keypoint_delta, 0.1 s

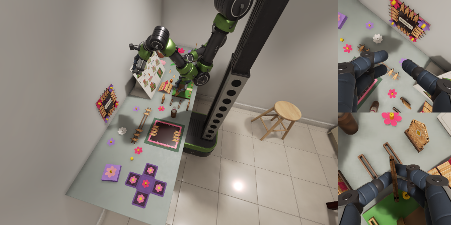R 114 823 864, -43 86 -28, -69 -12 71, 0, tips 0 -10 144, 12 6 146, -12 6 146. L -159 515 686, -50 85 -17, -33 0 95, 20, tips 0 19 145, 12 -18 147, -12 -18 147. Base. Camera 935, 4 79 61, 100 -5 0

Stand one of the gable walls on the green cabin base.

R512498506485499519492499524t500525486i500476486m500480489 L500500500498500504501500496t500500500i500500500m500500500
